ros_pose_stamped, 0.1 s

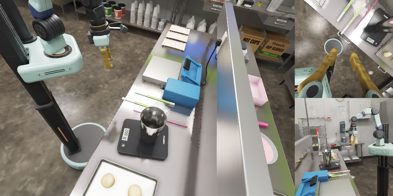R 234 -196 267, 12 -7 -99, -35 -94 3, 36. Camera 103 -707 649, 37 54 -75, 88 -46 11
pose: {position: {x: 0.2339, y: -0.1956, z: 0.2668}, orientation: {x: 0.982, y: -0.174, z: 0.067, w: 0.026}}
gripper: {position: 0.0361}

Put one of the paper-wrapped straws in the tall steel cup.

pose: {position: {x: 0.2526, y: -0.1972, z: 0.2126}, orientation: {x: 0.966, y: -0.233, z: 0.100, w: 0.043}}
